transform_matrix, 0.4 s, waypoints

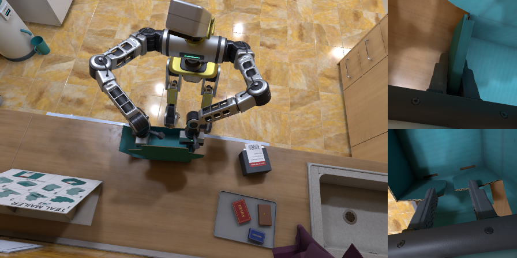R 512 -151 80, 3 0 -100, 100 9 3, 45. L 514 60 21, 42 3 -91, 9 -100 1, 13. Base. Camera 836 63 1120, -37 0 -93, -14 99 5
right matrix: -0.091 0.996 0.025 0.512 0.996 0.091 0.002 -0.151 -0.001 0.025 -1.000 0.080; gripper: 0.045
left matrix: 0.905 0.090 0.416 0.514 0.085 -0.996 0.029 0.060 0.417 0.009 -0.909 0.021; gripper: 0.013
base: 0.000 0.000 0.000

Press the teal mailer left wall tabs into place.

right matrix: -0.091 0.996 0.002 0.511 0.996 0.091 0.003 -0.151 0.003 0.002 -1.000 0.072; gripper: 0.047
left matrix: 0.886 0.096 0.453 0.517 0.086 -0.995 0.043 0.059 0.455 0.001 -0.890 0.006; gripper: 0.012
